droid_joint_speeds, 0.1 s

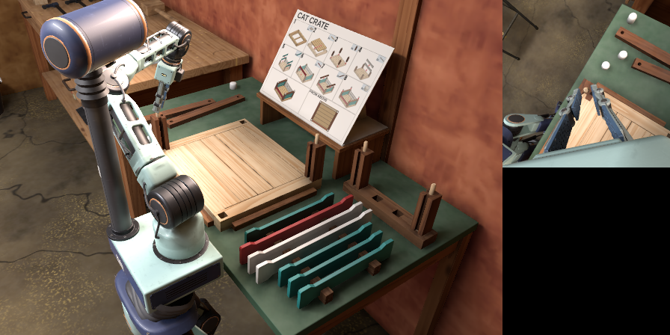R joints 78 -56 97 76 76 97 -107, 234 559 234, -23 26 -94, 71 71 2, 25. Torso joints 363. Base. Camera -301 -827 1001, 45 67 -58, 83 -56 0

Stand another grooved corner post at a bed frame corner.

[0.24, 0.20, -0.16, -0.12, -0.36, 0.29, -0.19, 0.82, 0.000, 0.000, 0.000, 0.00]
